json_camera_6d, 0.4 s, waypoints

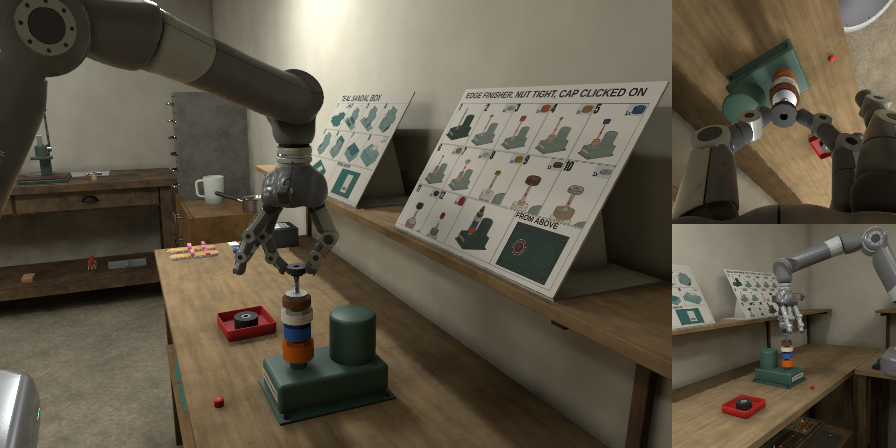R -70 67 928, 0 97 23, -99 -4 16, 29, tips 0 -28 176, 30 95 176, 0 25 178, -30 106 172. Camera 543, 0 -97 -23
{"arm": {"position": [-0.070, 0.067, 0.928], "rotation": [-0.160, 0.228, -0.960, -0.987, -0.036, 0.156], "gripper": 0.029, "thumb": [0.000, -0.028, 0.176], "index": [0.030, 0.095, 0.176], "middle": [0.000, 0.025, 0.178], "ring": [-0.030, 0.106, 0.172]}}

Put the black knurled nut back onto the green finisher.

{"arm": {"position": [-0.070, 0.075, 0.930], "rotation": [-0.161, 0.228, -0.960, -0.987, -0.036, 0.157], "gripper": 0.015, "thumb": [0.000, -0.016, 0.172], "index": [0.030, 0.095, 0.176], "middle": [0.000, 0.007, 0.171], "ring": [-0.030, 0.108, 0.171]}}
